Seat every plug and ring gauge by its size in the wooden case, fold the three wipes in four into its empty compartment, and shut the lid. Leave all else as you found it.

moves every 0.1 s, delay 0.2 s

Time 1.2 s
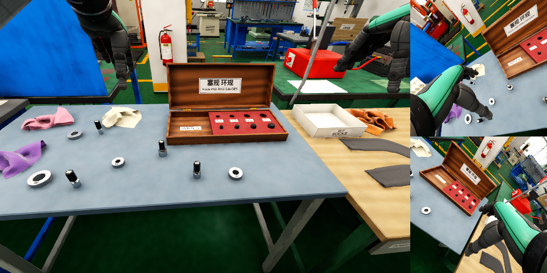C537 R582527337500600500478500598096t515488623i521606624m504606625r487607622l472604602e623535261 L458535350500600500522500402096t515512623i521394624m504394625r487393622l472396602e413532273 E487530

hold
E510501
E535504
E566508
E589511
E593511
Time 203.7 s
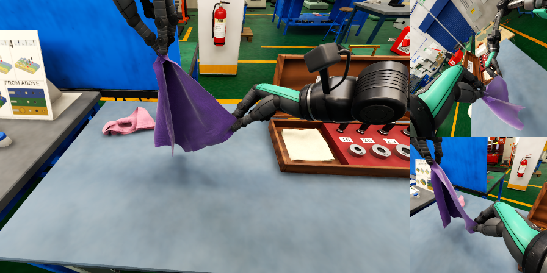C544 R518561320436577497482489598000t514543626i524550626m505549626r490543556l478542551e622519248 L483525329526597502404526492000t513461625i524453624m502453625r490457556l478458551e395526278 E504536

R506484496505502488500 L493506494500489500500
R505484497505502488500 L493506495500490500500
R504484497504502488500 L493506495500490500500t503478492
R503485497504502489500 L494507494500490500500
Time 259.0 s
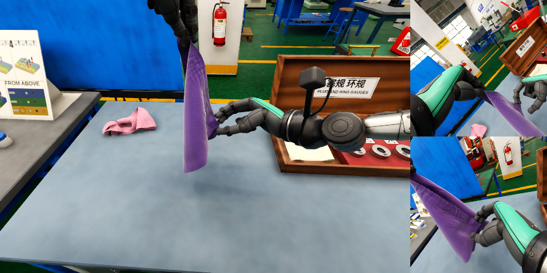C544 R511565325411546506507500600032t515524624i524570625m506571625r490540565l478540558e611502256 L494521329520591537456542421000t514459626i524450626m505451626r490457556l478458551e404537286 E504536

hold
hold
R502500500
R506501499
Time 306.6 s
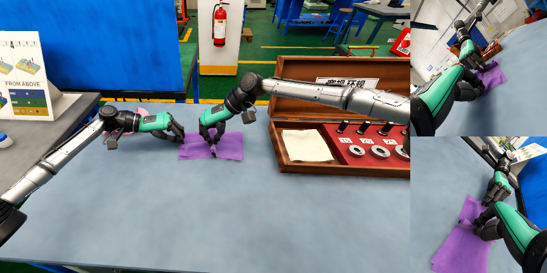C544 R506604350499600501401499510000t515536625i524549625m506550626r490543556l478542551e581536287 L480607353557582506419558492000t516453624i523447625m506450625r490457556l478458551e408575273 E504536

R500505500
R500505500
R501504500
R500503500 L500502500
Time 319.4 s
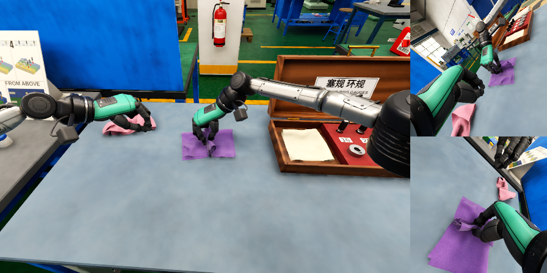C544 R501606353499600500400499503000t515534625i525548625m507550625r490540560l479539554e572540289 L459582342533591525427542446000t516456623i524447625m506450625r490459561l479460555e378548249 E504536

R501501499l500501498 Lt501497499
R500498499r499501499
R500493499m499492495r499501499l500501499
R500488500e501490500
R500485500r500501499
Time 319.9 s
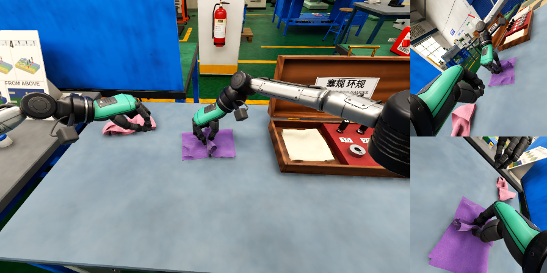C544 R501606353500600500400500503000t515534625i525548625m507551626r490541557l478541552e572539289 L459582341534591524427541446000t517456623i524447625m506450625r490459561l479460555e378548248 E504536

R500485500500500499500r500501499
R501485500r500501499
R501483500
R502481500
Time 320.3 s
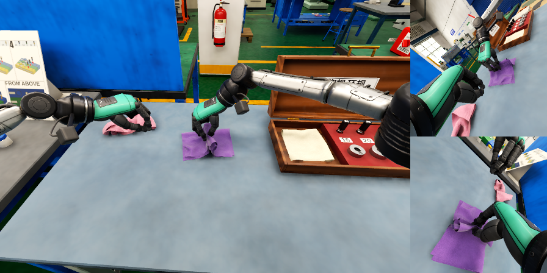C544 R501600353500600500400500503000t515534625i525548625m507551625r490542556l478541551e573535289 L459582342534591525427542446000t517456623i524447625m506450625r490459561l479460555e378548248 E504536

R504479499
R505479499
R505479500
R504479500e504487497
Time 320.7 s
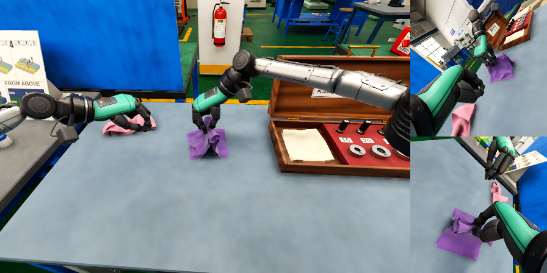C544 R502592353500600500400500503000t515534625i525548625m507551625r490543556l478542551e575532289 L459582341534591524427541446000t517456623i524447625m506450625r490459561l479460555e378548248 E504536

R506481500500501500500
R509484500
R512488500500501501500
R514491499500501501500
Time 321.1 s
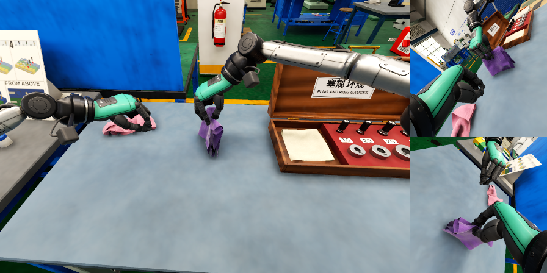C544 R505583353500600500400500504000t515534625i525548625m507551625r490543556l478542551e577527288 L459582341534591524427542446000t517456623i524447625m506450625r490459561l479460555e378548248 E504536

R515492499500501501500
R515492500500501501500
R514492500500501501500
R514492500500502501500
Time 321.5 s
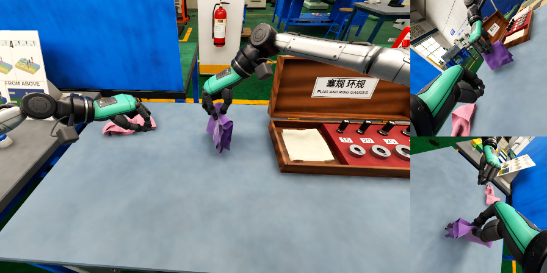C544 R510579353499600500400499506000t515534625i525548625m507551625r490543556l478542551e582526286 L459582341534591524427541446000t517456623i524447625m506450625r490459561l479460555e378548248 E504536

R514492499
R514492499499501501500
R512493499e507496496
R509495500500501500500e505495497
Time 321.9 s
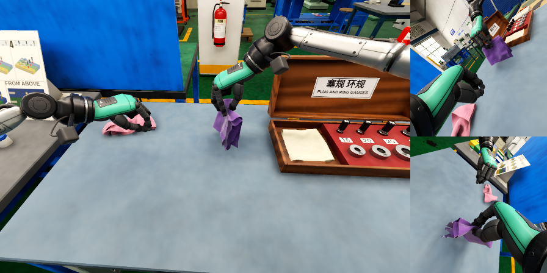C544 R516576353498600500400498508000t515534625i525548625m507551625r490543556l478542551e587525284 L459582341534591524427542446000t517456623i524447625m506450625r490459561l479460555e378548248 E504536

R505497500e503497498
hold
hold
hold
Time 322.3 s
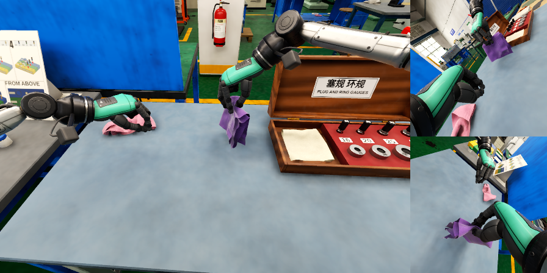C544 R520574353497600500400497509000t515534625i525548625m507551625r490543556l478542551e589523283 L459582342534591524427541446000t517456623i524447625m506450625r490459561l479460555e378548248 E504536

hold
hold
hold
hold
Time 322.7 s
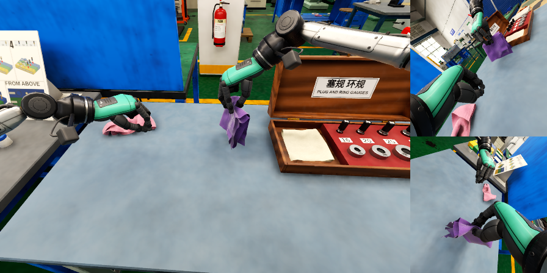C544 R520574353497600500400497509000t515534625i525548625m507551625r490543556l478542551e589523283 L459582342533591524427541446000t517456623i524447625m506450625r490459561l479460555e378548248 E504536

R504500500
R508502499500500501500
R516504499500500502500
R522505498501500502500
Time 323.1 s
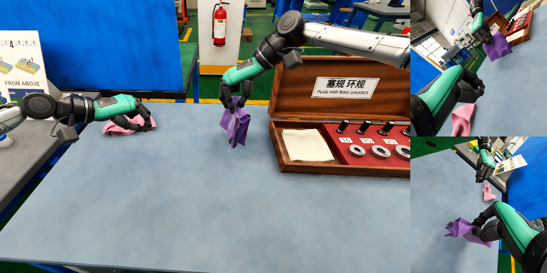C544 R522574353497600500400497509000t515534625i525548625m507551625r490543556l478542551e590524282 L459582342534591524427542446000t517456623i524447625m506450625r490459561l479460555e378548248 E504536

R526506498501500502500
R527506498500500502500
R527507498500500502500e514504491
R527507498500500502500e514503490
